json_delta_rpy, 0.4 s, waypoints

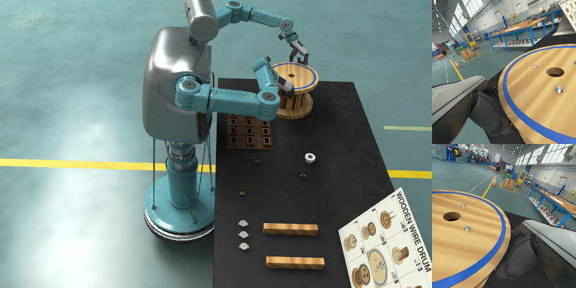R 491 68 987, 12 32 -94, 93 -36 0, 27, tips 15 17 125, 15 76 126, 6 43 74. L 582 306 986, -13 -32 -94, -93 36 0, 24, tips 13 -20 124, 14 -75 125, 7 -44 72. Base. Camera 174 -1492 2157, 0 72 -69, 100 2 2

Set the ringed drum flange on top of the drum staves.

{"right": {"position": {"x": -1.0, "y": 3.3, "z": -5.2}, "rotation": {"roll": 2.3, "pitch": 1.6, "yaw": 0.2}, "grip": 0.25, "thumb": {"thumb_x": 2.3, "thumb_y": 1.4, "thumb_z": 0.1}, "index": {"index_x": 0.8, "index_y": -2.5, "index_z": -1.0}, "middle": {"middle_x": -0.2, "middle_y": 0.1, "middle_z": 0.0}}, "left": {"position": {"x": -1.7, "y": -1.8, "z": 0.8}, "rotation": {"roll": 1.9, "pitch": 1.3, "yaw": 0.1}, "grip": 0.26, "thumb": {"thumb_x": 2.0, "thumb_y": 0.2, "thumb_z": 0.0}, "index": {"index_x": 0.9, "index_y": 1.3, "index_z": 0.0}, "middle": {"middle_x": 0.0, "middle_y": -0.1, "middle_z": -0.3}}, "base": {"forward": 0.0, "left": -0.1, "turn_left": 0.0}}
